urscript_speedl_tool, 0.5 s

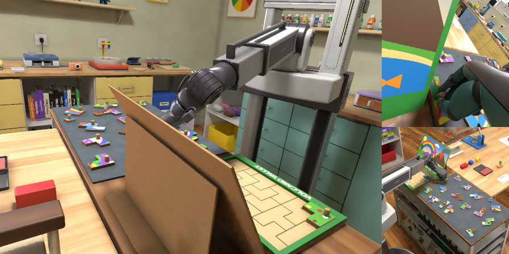R -68 328 645, 0 100 -1, -98 0 20, 3, tips 15 41 121, 23 64 123, 6 54 122, -8 31 76, -18 32 69. Base. Camera 360, 3 34 94, 100 -9 0

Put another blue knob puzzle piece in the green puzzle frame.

speedl(in_tool([-0.028, -0.039, -0.075, 0.00, 0.00, -0.10]), a=5)
rq_move(255)
set_thumb([0.000, 0.000, 0.000])
set_index([0.001, -0.002, 0.001])
set_middle([0.000, 0.000, 0.000])
set_ring([0.000, -0.002, -0.006])
set_little([0.000, -0.001, -0.003])
set_base([0.000, 0.000, 0.000])
